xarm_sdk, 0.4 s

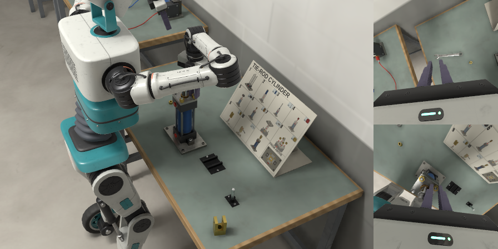R 371 -86 248, 0 0 -100, 47 -88 0, 16. L 468 368 309, 33 10 -94, -18 -97 -16, 23. Base. Camera -292 -1310 1278, 35 68 -65, 89 -45 1
right.set_servo_cartesian([371.3, -86.4, 248.1, -180.0, 0.1, 28.3])
right.set_gripper_position(105)
left.set_servo_cartesian([468.2, 368.1, 309.5, -170.2, -17.5, -13.4])
left.set_gripper_position(153)
base.move(0.0, 0.0, 0.0)

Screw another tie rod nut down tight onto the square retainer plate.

right.set_servo_cartesian([370.2, -85.9, 249.3, -180.0, 0.0, -25.4])
right.set_gripper_position(0)
left.set_servo_cartesian([467.9, 368.0, 309.6, -170.2, -17.5, -13.4])
base.move(-0.1, 0.0, 0.0)
